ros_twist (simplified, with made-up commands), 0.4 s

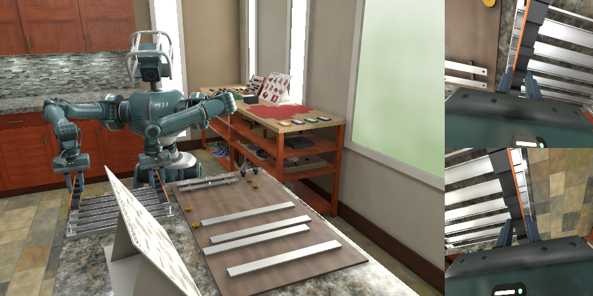R 575 -150 1022, 0 -2 -100, 41 -91 2, 26. L 481 116 1001, -1 2 -100, 41 -91 -3, 26. Base. Camera 1572 480 1524, -94 -10 -33, -10 99 -3

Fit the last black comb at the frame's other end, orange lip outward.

right_twist: {linear: {x: 0.046, y: 0.011, z: -0.069}, angular: {x: 0.00, y: 0.00, z: 0.00}}
right_gripper: {position: 0.000}
left_twist: {linear: {x: 0.001, y: 0.000, z: -0.021}, angular: {x: 0.00, y: 0.00, z: 0.00}}
left_gripper: {position: 0.000}
cmd_vel: {linear: {x: 0.000, y: 0.000}, angular: {z: 0.000}}
